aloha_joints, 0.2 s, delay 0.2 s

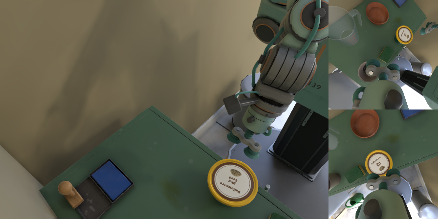R joints 168 -6 28 120 12 -31 -150, 469 -84 174, 32 -3 -95, -14 -99 -1, 40. L joints 147 38 50 103 42 -46 109, 525 176 232, 12 -47 -87, -87 -47 14, 40. Torso joints 519. Camera 770 14 639, -43 -48 -77, -71 70 -5
[2.559, 0.672, 0.866, 1.800, 0.739, -0.798, 1.910, 1.00, 2.934, -0.113, 0.494, 2.089, 0.214, -0.534, -2.626, 1.00, 0.519]

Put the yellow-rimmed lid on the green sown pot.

[2.561, 0.674, 0.865, 1.802, 0.740, -0.797, 1.910, 1.00, 2.956, 0.004, 0.612, 2.130, 0.386, -0.541, -2.663, 1.00, 0.519]
